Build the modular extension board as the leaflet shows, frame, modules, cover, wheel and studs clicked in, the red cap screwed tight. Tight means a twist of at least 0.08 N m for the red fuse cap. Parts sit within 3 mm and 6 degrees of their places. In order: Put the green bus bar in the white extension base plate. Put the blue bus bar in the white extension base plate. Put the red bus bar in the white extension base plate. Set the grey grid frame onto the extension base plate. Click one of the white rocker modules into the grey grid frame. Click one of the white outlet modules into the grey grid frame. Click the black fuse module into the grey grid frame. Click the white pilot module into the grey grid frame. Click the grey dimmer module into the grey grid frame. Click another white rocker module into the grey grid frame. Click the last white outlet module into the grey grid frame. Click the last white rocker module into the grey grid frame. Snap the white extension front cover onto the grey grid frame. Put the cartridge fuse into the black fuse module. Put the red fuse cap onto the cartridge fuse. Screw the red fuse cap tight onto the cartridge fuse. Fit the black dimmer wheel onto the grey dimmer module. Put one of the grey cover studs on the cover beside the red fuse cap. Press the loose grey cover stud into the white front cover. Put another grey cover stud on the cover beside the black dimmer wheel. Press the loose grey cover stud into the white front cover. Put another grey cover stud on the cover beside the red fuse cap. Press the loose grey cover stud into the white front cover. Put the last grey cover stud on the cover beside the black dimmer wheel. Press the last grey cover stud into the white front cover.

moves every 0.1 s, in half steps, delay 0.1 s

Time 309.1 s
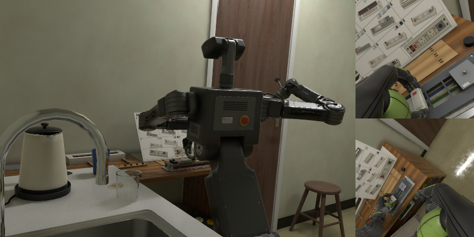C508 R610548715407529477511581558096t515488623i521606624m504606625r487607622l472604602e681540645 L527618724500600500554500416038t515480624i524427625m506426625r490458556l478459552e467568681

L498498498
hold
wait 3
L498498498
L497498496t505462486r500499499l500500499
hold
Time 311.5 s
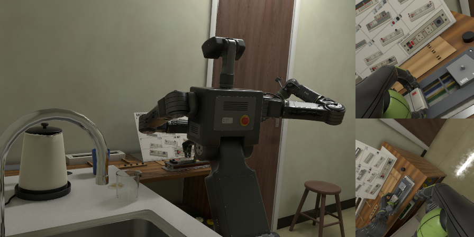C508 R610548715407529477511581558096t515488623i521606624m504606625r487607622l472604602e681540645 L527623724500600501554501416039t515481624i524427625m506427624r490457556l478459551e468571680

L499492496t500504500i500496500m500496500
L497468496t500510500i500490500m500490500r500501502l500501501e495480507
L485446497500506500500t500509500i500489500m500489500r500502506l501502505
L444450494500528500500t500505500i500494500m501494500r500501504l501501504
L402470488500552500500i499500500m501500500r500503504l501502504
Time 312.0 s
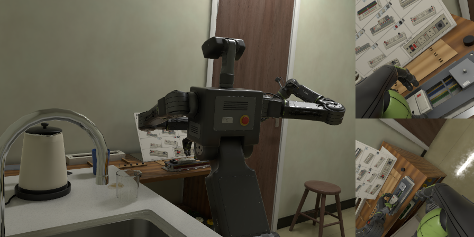C508 R610548715407529477511581558096t515488623i521606624m504606625r487607622l472604602e681540645 L526617723500600500552500415057t515490624i524417625m506417625r490458558l478460552e466567681

L375486485500564500500t500498500i500503500r500501505l500501504e354444395
L370496481500568500500i500502500e364438373
L371498475500566500500l500499503
L376498466498560500500r500500502l501500502
L380496455500550498500l501500501
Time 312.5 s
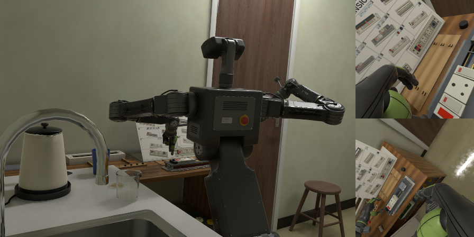C508 R609548715407529477511581558096t515488623i521606624m504606625r487607622l472604602e681540645 L496613719500600500500500400057t515489624i524417625m507417625r490460565l478461558e432553653

L382498447500542498500r500500501
L386498434500532500500
L392498424500524500500
L399500417500518500500
L403500414500514500500
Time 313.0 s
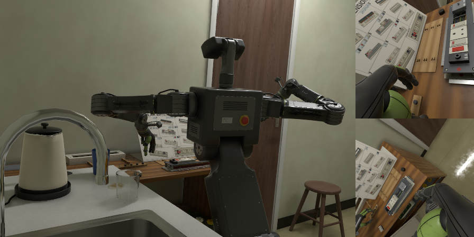C508 R610548715407529477511581558096t515488623i521606624m504606625r487607622l472604602e681540645 L465613703500600500465500406057t515489624i524417625m507417625r490460566l479461559e422543618

L406500410500512500500
L408500409500510500500
L408500411498510500500
L406500412498510500500
L406500412498512500500e527496436
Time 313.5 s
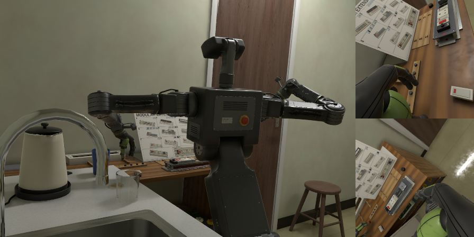C508 R610548714407529477511581558096t515488623i521606624m504606625r487607622l472604602e681540645 L440613679500600500457500410057t515489624i524417625m507417625r490460566l479461559e427539589

Re499506504 L406500412500512500500e525502447
L408500411500510500500e523502459
Re498500500 L409500413500510500500e517500470
L414512418498510500500
L424524431498508500500
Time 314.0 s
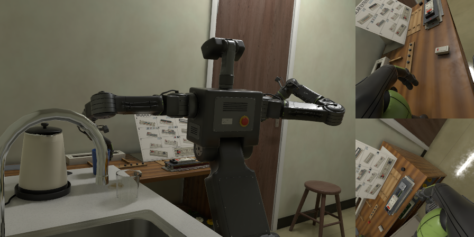C508 R610548714407529477511581558096t515488623i521606624m504606625r487607622l472604602e681541645 L415613654500600501449501414057t515489624i524417625m507417625r490460566l479461559e433539575

L451540456
L481544485498502502500
L498530500
L501510504
L500500502
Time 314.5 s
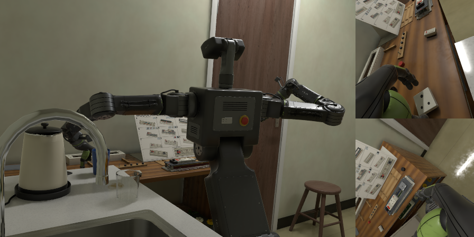C508 R610548714407529477511581558096t515488623i521606624m504606625r487607622l472604602e681541645 L404622644500600500445500416057t515489624i524417625m507417625r490460566l479461559e432539578

hold
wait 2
L503500504
L503500506
hold
L501498504
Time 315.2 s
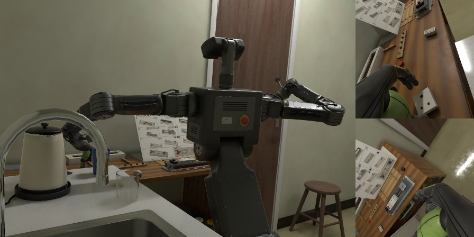C508 R610548714407529477511581558096t515488623i521606624m504606625r487607622l472604602e681541645 L405622644499600500445499416057t515489624i524417625m507417625r490460566l479461559e432539578

hold
hold
L500514502500502500500
L502528500500502498500
L500532500
L498526500
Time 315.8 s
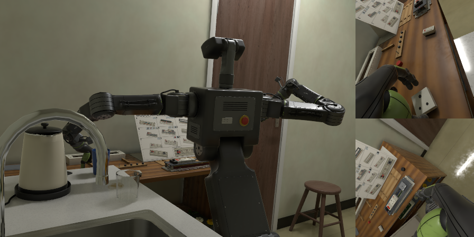C508 R610548714407529477511581558096t515488623i521606624m504606625r487607622l472604602e681541645 L405625645500600500444500417057t515489624i524417625m507417625r490460566l479461559e431539580

L500514502
hold
hold
hold
Lt500494500i500505500m500505500
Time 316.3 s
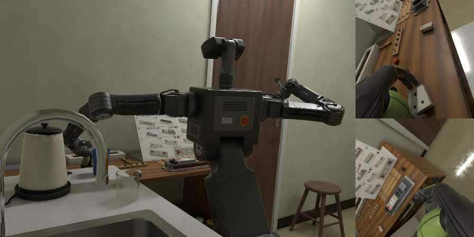C508 R610548714407529477511581558096t515488623i521606624m504606625r487607622l472604602e681541645 L405629644500600499444500417057t515489624i524417625m507417625r490460566l479461559e430540582

hold
Li500505500
Lt500496500i500505500m500504500
Lt500496500i500505500m500504500
Li500505500m500504500
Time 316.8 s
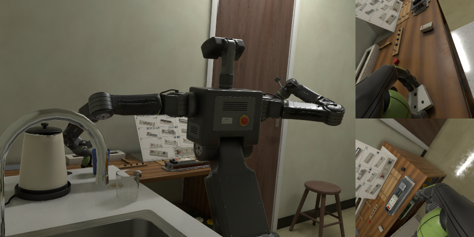C508 R610548714407529477511581558096t515488623i521606624m504606625r487607622l472604602e681541645 L405629644500600499444500417044t515483624i524424625m507423625r490460566l479461559e430540582

Lt500501500i500499500m500504500
Lt500494500i500503500m500502500
Lt501478496i499510498m499509498r500499498l500499498
Lt503464489i498518496m499515495r500500497l501500497
L500496502t504461487i498520495m499518494
L500476502t504461486i498522494m500520493r500500497l501500497
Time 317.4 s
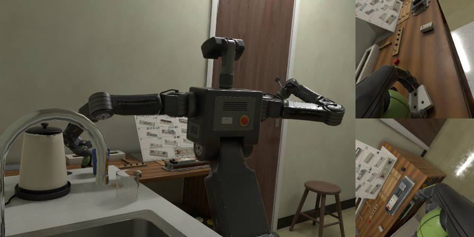C508 R610548714407529477511581558096t515488623i521606624m504606625r487607622l472604602e681541645 L405629644500600499444500417039t515480624i524426625m506426625r490460564l479461557e430540582

L500448502r500500497
L505424503l500500498
L512414512500498500500r500500497l500500498
L538434540500494500500
L564464571500490500500r500499497l500499498
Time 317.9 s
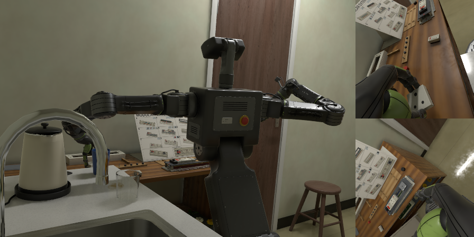C508 R610548714407529477511581558096t515488623i521606624m504606625r487607622l472604602e681541645 L406612646500600500446500416038t515480624i524426625m507426625r490460560l479461554e433538575

L582486589500488500500
L587494594500488500500
L587498594500488500500m498520493r500499498l500499499
L587500594500488498500
L587498594500486498500
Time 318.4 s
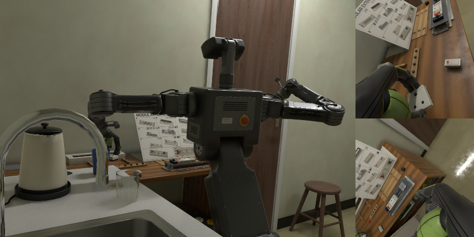C508 R610548714407529477511581558096t515488623i521606624m504606625r487607622l472604602e681541645 L428610670499600500455499411038t515480624i524426625m507426625r490459557l478459552e430538580

L586498592502486500500r499498499l500499499
L584498592502486500500e473508582
L586500592500486500500e475506596
L586498592500486500500e481504605
L589498587502484500500e490508610
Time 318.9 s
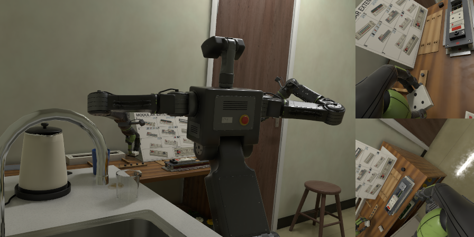C508 R610548715407529477511581558096t515488623i521606624m504606625r487607622l472604602e681540645 L451610695500600499465499406038t515480624i524426625m506426625r490457556l478458551e423540601

L594498580502480500500e499512612
L601498573502476500500e507518615
L607498563502470500500e518526619
L610498555500464500500e531532624
L616498542500460500500e547534630
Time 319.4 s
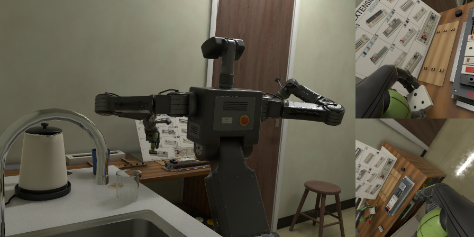C508 R610548715407529477511581558096t515488623i521606624m504606625r487607622l472604602e681541645 L478610715500600500486500401038t515480624i524426625m506426625r490457556l478458551e424544632

L618498535502458500500e563532633
L621498528502456500500
L622498522502454500500
L622498520500454500500
L620500520500456500500e634530605
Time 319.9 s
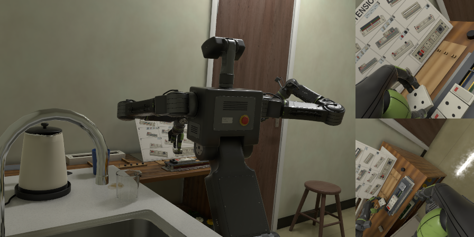C508 R610548715407529477511581558096t515488623i521606624m504606625r487607622l472604602e681541645 L510610724500600500525500403038t515480624i524426625m506426625r490457556l478458551e443554667

L613508520500458500500e640528586
L601520516500462500500e629530561
L565534508500476500500
L525540502
L502528498
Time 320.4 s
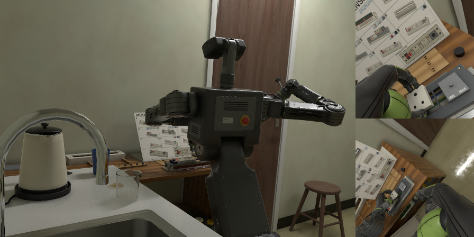C508 R610548715407529477511581558096t515488623i521606624m504606625r487607622l472604602e681541645 L535616729499600500554500416038t515480624i524426625m506426625r490457556l478458551e474562687

hold
hold
hold
hold
hold
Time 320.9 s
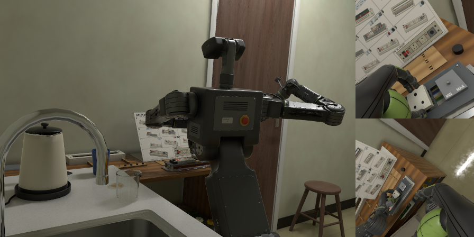C508 R610548715407529477511581558096t515488623i521606624m504606625r487607622l472604602e681541645 L535618729500600500554500416038t515480624i524426625m506426625r490457556l478458551e475564686

hold
hold
L498498498
hold
L497498496
L495498495
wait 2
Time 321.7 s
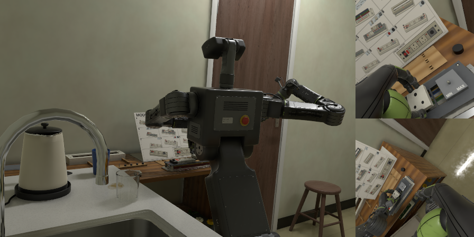C508 R610548715407529477511581558096t515488623i521606624m504606625r487607622l472604602e681541645 L535618729500600500553500415038t515480624i524426625m506426625r490457556l478458551e475564686

hold
L502498498502498500500
L504500497504498501500
L502504498
L500508498502500500500
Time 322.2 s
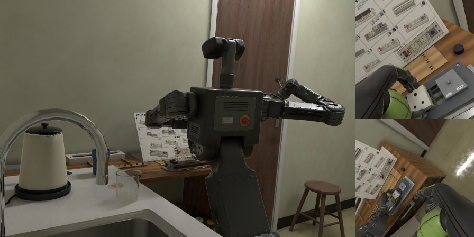C508 R610548715407529477511581558096t515488623i521606624m504606625r487607622l472604602e681541645 L535619728499600501554502416038t515480624i524426625m506426625r490457556l478458551e475565686

L498516498
L498522498
L498524498
L500522498
L497522496
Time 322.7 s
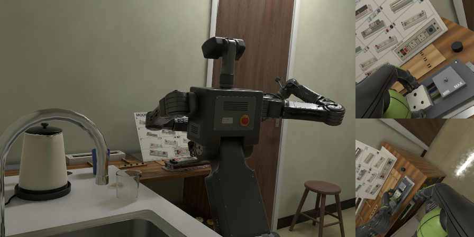C508 R610548715407529477511581558096t515488623i521606624m504606625r487607622l472604602e681541645 L535622729500600503554502416038t515480624i524427625m506426625r490457556l478458551e476567685

hold
hold
L498510498t503470491i498516497m500515496
L497502496t501489498i499505499m500505499
L498500498t500501500i500499500m500499500
L498496498t500503500i500497500m500497500e501490504
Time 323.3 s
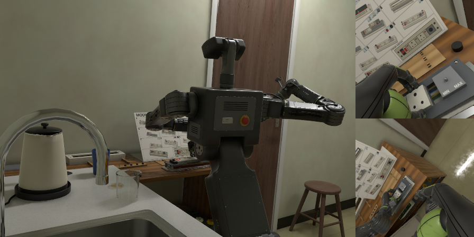C508 R610548715407529477511581558096t515488623i521606624m504606625r487607622l472604602e681541645 L535622729500600502554502416039t515480624i524426626m506426625r490457556l478458551e475567685

L499480496t500505500i500495500m500495500
L499460496t500509500i500491500m500491500r500502504l501502504
L498442498t500507500i500494500m500494500r500501504l500501503
L498436498t500503500i500498500m500498500r500502507l501502506
L500448498r500500504
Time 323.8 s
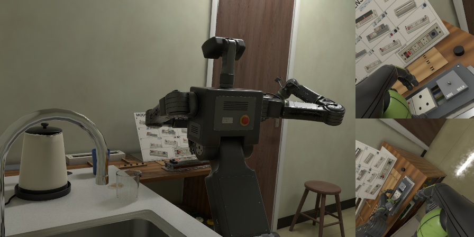C508 R610548715407529477511581558096t515488623i521606624m504606625r487607622l472604602e681541645 L535615728500600502554502416056t514489624i524417625m506417625r490459559l478460554e475563686

L500464498t501498500r500500504l500500503
L498482498r500500502l500500502
Lr500500502l500500502
hold
Lr500500501
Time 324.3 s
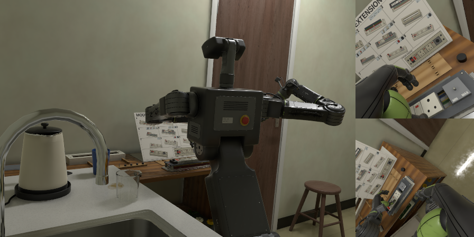C508 R610548715407529477511581558096t515488623i521606624m504606625r487607622l472604602e681541645 L535607728500600502554502416054t515488624i524418625m506418625r490459565l478461559e475560687

Lr500501501 B500500499
B500500489
Lr500501501 B500500471
B499500455
L502498498 B499500449
B499501453
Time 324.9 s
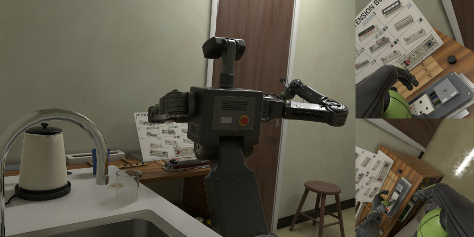C508 R616548711406529484516581556096t515488623i521606624m504606625r487607622l472604602e682541636 L542607730500600502548502412054t515488624i524418625m506418625r490460566l478461559e479560693

B500501466
B500500485
hold
hold
hold
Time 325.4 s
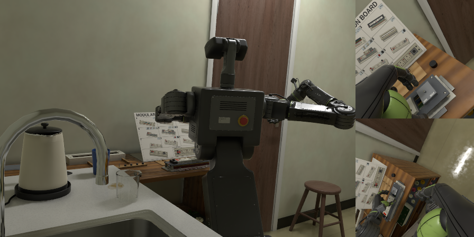C508 R624548703405529494521581555096t515488623i521606624m504606625r487607622l472604602e682541623 L553607730500600502539502408054t515488624i524418625m506418625r490460566l478461559e486560700

hold
hold
L482492489500516500500t500501500i500499500m500499500
L463486478500534500500
L440492464500552500500
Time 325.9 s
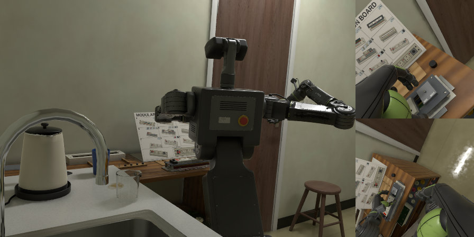C508 R625548704405529494521581555096t515488623i521606624m504606625r487607622l472604602e682541623 L552607730500600502535502406054t515488624i524418625m506418625r490460566l478461559e484560700

L426502455500566500500t500501500e372478455
L422504452500572500500e360470437
L423504449498574500500e363466420
L423504449498574500500e372464404
L423506449498574500500e387456395
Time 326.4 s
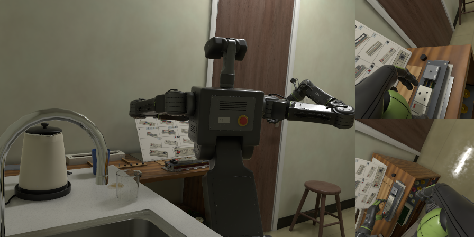C508 R624548704405529494521581555096t515488623i521606624m504606625r487607622l472604602e682541623 L534607718500600502477502403056t515489624i524418625m506417625r490460566l478461559e451553686

L422506452498576500500e405450392
L422506452498574500500e426440400
L431504458500564498500e453440421
Re500494498 L443502468500554498500e468454439
L446502471498550500500
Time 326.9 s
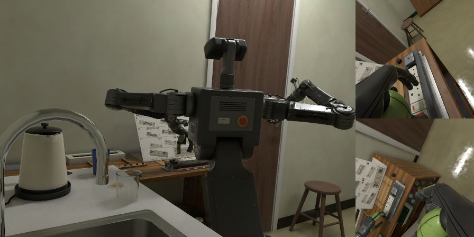C508 R624548704405529494521581555096t515488623i521606624m504606625r487607622l472604602e682541623 L514608705501600501422501438056t515489624i524418625m506417625r490460566l478461559e429539660

L446504471498550500500
L445502469498550500500
Re500500500 L443504468498554500500e486522456
L434506461500562502500e490530459
L426506455500572502500
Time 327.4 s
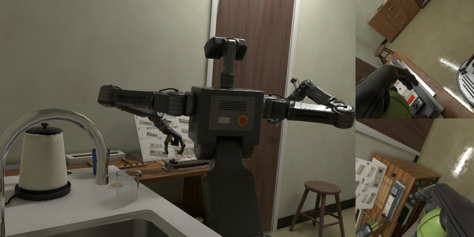C508 R624548704405529494521581555096t515488623i521606624m504606625r487607622l472604602e682540623 L500609697501600500402501479056t515489624i524418625m506417625r490460566l478461559e424537647

L422504453500576500500
L422506453498576500500
L422506452498576502500
L422506453498576502500
L422506453498576502500e500496498
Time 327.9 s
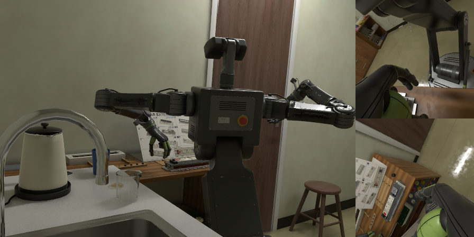C508 R624548704405529494521581555096t515488623i521606624m504606625r487607622l472604602e682540623 L480611684501600501411501545056t515489624i524418625m506417625r490460566l478461559e422540640

L422510453499574504500e499494494
L423520455501572504500e499496492
L432534462498564502500e499504492
L459544477498540502500
L482544491499516504500
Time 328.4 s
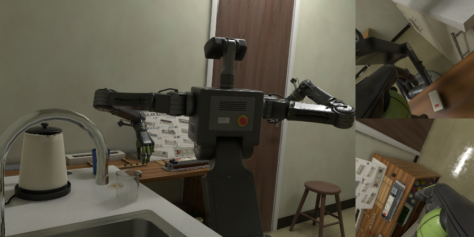C508 R624548703405529494521581555096t515488623i521606624m504606625r487607622l472604602e682541623 L461615672502600501456500590056t515489624i524418625m506417625r490460566l478461559e421540637

L494528499
L498510500500502502500
hold
L500498500
hold
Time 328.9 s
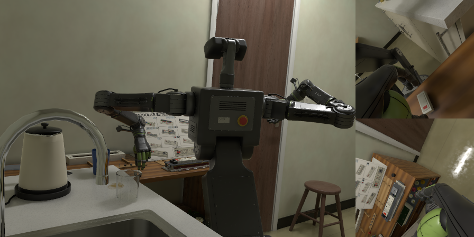C508 R624548704405529494521581555096t515488623i521606624m504606625r487607622l472604602e682540623 L459622671500600500463500593056t515489624i524418625m506417625r490460566l478461559e422542638

hold
L500500502
L501500504
hold
L500498500
hold
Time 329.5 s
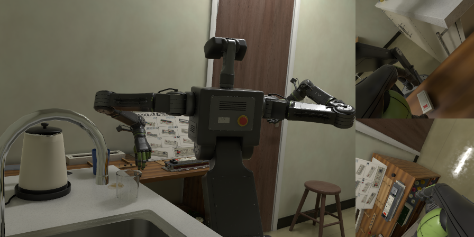C508 R624548704405529494521581555096t515488623i521606624m504606625r487607622l472604602e682540623 L459622671500600500463500593056t515489624i524418625m506417625r490460566l478461559e422542639

hold
L498508500
L498524498
L498532498
L498530500
L500520500
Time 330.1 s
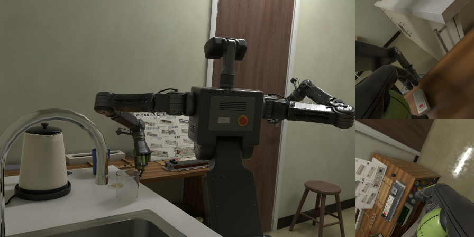C508 R624548704405529494521581555096t515488623i521606624m504606625r487607622l472604602e682540623 L459627671500600500463500593056t515489624i524418625m506417625r490460566l478461559e422543640

hold
hold
Lt500499500i500501500m500501500
Lt500495500i500505500m500505500
L500500500
Lt500495500i500505500m500505500
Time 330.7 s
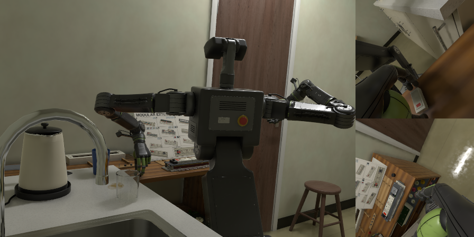C508 R624548704405529494521581555096t515488623i521606624m504606625r487607622l472604602e682540623 L459629671500600500463500593051t515487624i524420626m506420625r490460566l478461559e422544641

Lt500496500i500505500m500505500
Lt500496500i500505500m500505500
Lt500496500i500505500m500505500
Lt499500500i500501500m500501500
Lt501484497i499507498m500507498r500500498l501500499
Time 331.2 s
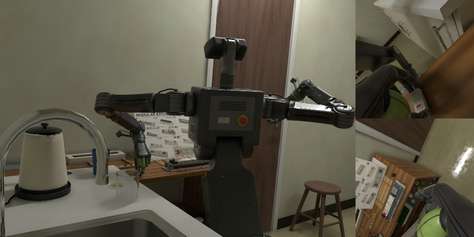C508 R624548704405529494521581555096t515488623i521606624m504606625r487607622l472604602e682540623 L459629671500600500463500593042t515483625i524426626m506426626r490460566l478461559e422544641

Lt503469491i499514496m500513495r500500497l501500497
Lt504460486i498519495m500518493
L500484500t504462487r500500497
L500460500t504462487i498521495m499520493r500500497l501500498
L500434502l501499498
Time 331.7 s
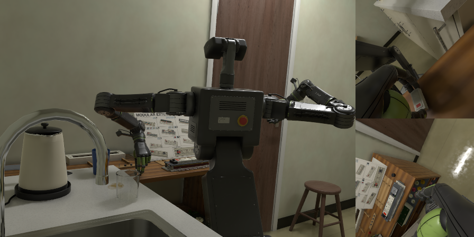C508 R624548704405529494521581555096t515488623i521606624m504606625r487607622l472604602e682540623 L459626671500600500463500593038t515480624i523426625m507426625r490460562l479460556e422544640

L505414503500498500500r500500497l500499498
L526424520e500476512
L561452544498496500500t504461486r500499497l500500498
L585476565498494500500
L597492573500494500500r500499498l500499498
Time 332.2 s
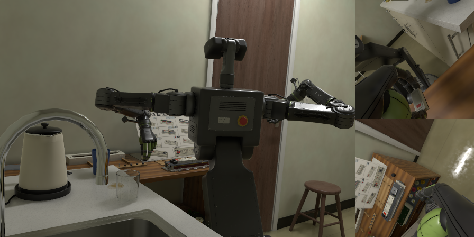C508 R624548703405529494521581555096t515488623i521606624m504606625r487607622l472604602e682541623 L468610677500600500461500592038t515481624i524427625m506427625r490460559l479460553e422539642

L599498575500494500500e543502608
L601500573500494498500e552502606
L599498573502494498500r500499499l500499499e559504599
L599500571502492500500e564508590
L599500571502492500500e573512586
